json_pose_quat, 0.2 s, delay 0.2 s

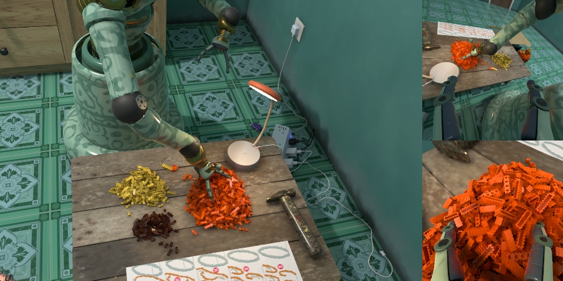R 516 -170 298, 72 0 -70, 0 -100 0, 83, tips 0 -50 96, 0 51 96. L 330 61 545, 19 -85 -49, -90 -34 26, 83, tips 0 50 96, 0 -49 97. Camera 753 -837 1271, -27 62 -73, 86 49 10
{"right": {"position": [0.516, -0.170, 0.298], "rotation": [0.000, -0.921, 0.002, -0.389], "gripper": 0.083, "thumb": [0.000, -0.050, 0.096], "index": [0.000, 0.051, 0.096]}, "left": {"position": [0.330, 0.061, 0.545], "rotation": [0.373, 0.745, -0.434, 0.342], "gripper": 0.083, "thumb": [0.000, 0.050, 0.096], "index": [0.000, -0.049, 0.097]}}

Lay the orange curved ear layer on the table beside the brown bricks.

{"right": {"position": [0.516, -0.171, 0.294], "rotation": [0.001, -0.921, 0.002, -0.389], "thumb": [0.000, -0.049, 0.096], "index": [0.000, 0.049, 0.097]}}
